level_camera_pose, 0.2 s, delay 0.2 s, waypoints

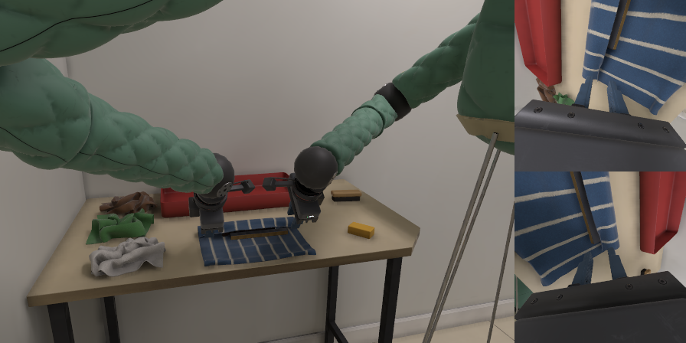R 91 362 834, -13 79 60, -17 -61 77, 28. L -116 363 788, -14 79 60, 17 62 -77, 28. Base. Camera 417, 0 28 96, 100 0 0
R523591458487579560483439577028 L471591447486579560517562423028 B500500500

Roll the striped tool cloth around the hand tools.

R524590454489586549481450584028 L472590442489586549519550416028
